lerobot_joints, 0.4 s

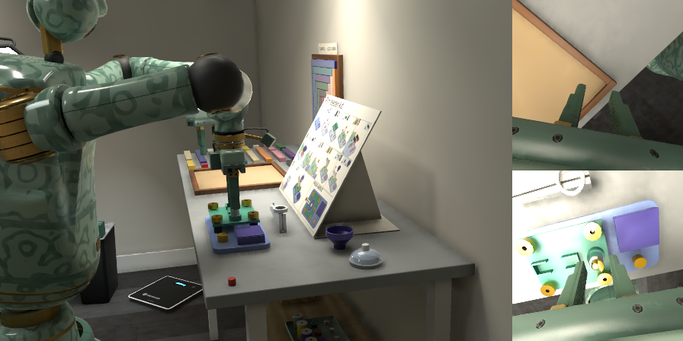R joints 115 15 -105 104 125 -91 114, 458 -21 80, 1 -1 -100, -1 -100 1, 32. L joints 138 72 -123 119 131 -103 13, 443 353 130, 1 0 -100, -89 -46 -1, 34. Torso joints 223. Base. Camera 324 -1183 414, 15 96 -22, 98 -17 -5
{"right_j1.pos": 115.0, "right_j2.pos": 15.3, "right_j3.pos": -105.2, "right_j4.pos": 103.6, "right_j5.pos": 124.9, "right_j6.pos": -90.8, "right_j7.pos": 113.6, "right_grip.pos": 29, "left_j1.pos": 137.8, "left_j2.pos": 71.7, "left_j3.pos": -122.7, "left_j4.pos": 118.5, "left_j5.pos": 130.9, "left_j6.pos": -102.7, "left_j7.pos": 13.0, "left_grip.pos": 31, "t1.pos": 223.0, "forward.pos": 0.0, "left.pos": 0.0, "turn_left.pos": 0.0}

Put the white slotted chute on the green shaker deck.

{"right_j1.pos": 113.6, "right_j2.pos": 13.9, "right_j3.pos": -100.1, "right_j4.pos": 96.6, "right_j5.pos": 129.0, "right_j6.pos": -98.5, "right_j7.pos": 93.6, "right_grip.pos": 29, "left_j1.pos": 137.7, "left_j2.pos": 71.6, "left_j3.pos": -122.7, "left_j4.pos": 118.4, "left_j5.pos": 130.8, "left_j6.pos": -102.6, "left_j7.pos": 12.9, "left_grip.pos": 31, "t1.pos": 223.4, "forward.pos": 0.2, "left.pos": 0.0, "turn_left.pos": 0.0}
